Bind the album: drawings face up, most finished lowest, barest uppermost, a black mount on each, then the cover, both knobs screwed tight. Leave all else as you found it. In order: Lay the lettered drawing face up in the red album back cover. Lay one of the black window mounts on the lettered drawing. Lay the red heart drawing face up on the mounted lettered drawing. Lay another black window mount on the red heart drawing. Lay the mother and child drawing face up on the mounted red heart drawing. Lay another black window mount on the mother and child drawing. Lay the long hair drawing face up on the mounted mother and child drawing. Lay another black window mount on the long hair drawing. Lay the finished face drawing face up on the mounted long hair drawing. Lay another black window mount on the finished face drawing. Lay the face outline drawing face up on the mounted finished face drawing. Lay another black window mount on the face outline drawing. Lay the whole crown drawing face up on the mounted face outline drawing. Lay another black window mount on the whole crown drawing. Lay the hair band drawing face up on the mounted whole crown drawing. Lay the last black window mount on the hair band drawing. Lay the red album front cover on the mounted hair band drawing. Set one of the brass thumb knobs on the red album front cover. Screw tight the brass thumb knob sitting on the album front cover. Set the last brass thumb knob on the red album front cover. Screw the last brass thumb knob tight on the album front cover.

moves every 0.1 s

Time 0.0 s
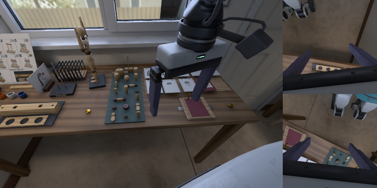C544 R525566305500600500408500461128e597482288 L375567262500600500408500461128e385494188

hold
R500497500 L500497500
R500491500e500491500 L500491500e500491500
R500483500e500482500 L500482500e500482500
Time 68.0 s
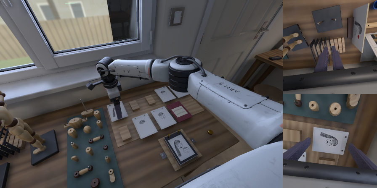C544 R466631353500600500458500591128e532550320 L344607289496600509411500455013e371538212

L499519504500498500500
L500508501
L501502501
hold
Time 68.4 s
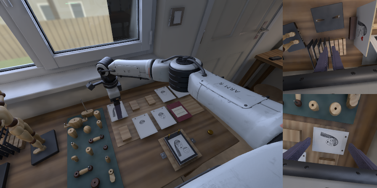C544 R466631353500600500458500591128e532550320 L344612290495600508412500453013e371540214

hold
hold
R501507500 L500505500
R501514500 L500511499
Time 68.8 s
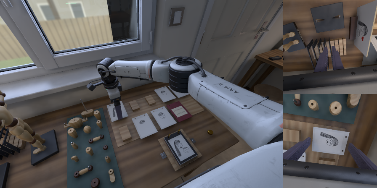C544 R466633353500600500458500591128e532550320 L344614290495600509412500453013e371540214

R500514500 L500517499
R499509500 L500519500
R500505500 L500515500
R500502500500501500492 L500508501501500500486
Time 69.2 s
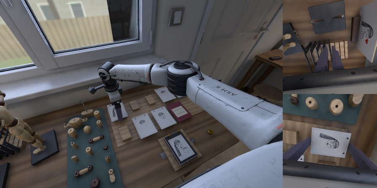C544 R466637353500600500458500591128e531552319 L344620290495600509412500453013e372542214

L500504500
L500501500
hold
hold
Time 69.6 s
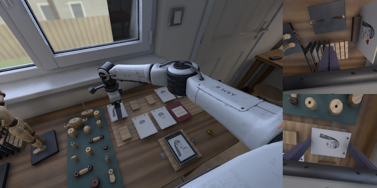C544 R466637353500600500459500591123e531552319 L344621290495599509412500453002e371543214

hold
R500499500 L500499500
R501491500500500500496 L500494500
R503481498 L500485500
R513472491499500500500 L500468500
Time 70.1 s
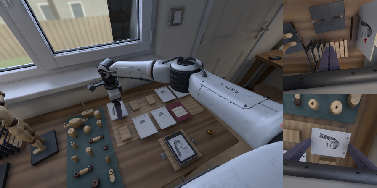C544 R467631352500600500459500591123e533550320 L344616290495599509412500453002e371542213

R527469484 L501454500
R542478475498500499500 L501445499
R551491468496500498500 L501442499e501477502
R555498465496500498500 L502442499500504501500
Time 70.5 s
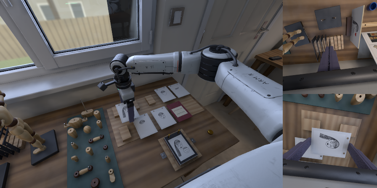C544 R485623341501600498459502591123e554544325 L344592290495599510411500454002e371534213

R556499465496500498500e556493499 L505442498502507502500
R556499465496500498500 L509440496503508503500
R555499465 L512437495503509503500e501480497
R555499465497500498500 L516436495503511503500e502479498
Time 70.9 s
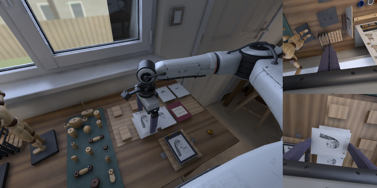C544 R509623327502600495459505591123e578542323 L349565289493599515406498466002e372527211

R556499465496500498500 L520438496504514504500e503480497
R556500464496500498500 L523443496504516504500e504482496
R554499465496500498500 L527446496505517504500
R550499468 L533451496506520505500
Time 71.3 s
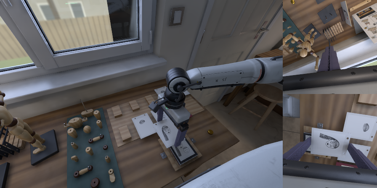C544 R533622312504599491459510591123e601541313 L360540287491596525401493490002e373518209

R544500472497500498500 L540456497506523506500
R532503480 L545463498507526507500
R519506488 L549471499507527507500
R508506495 L551481499508527506500
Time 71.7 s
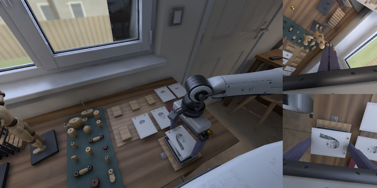C544 R545623304505599489459513590123e614541303 L380525286492592538406480527002e374515207

R502504499 L554490501508528506500e499500493
R500502500 L555498503508528506500e499501493
L556505504508528506500
L555513505508528506500
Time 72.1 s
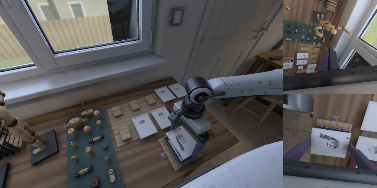C544 R545624304506599489459513590123e614541303 L404525287501586551427465559002e373516205

L554521507508527506500
R500500500 L551529510508526505500
L548536511507525505500
L544545513507522505500e497515501
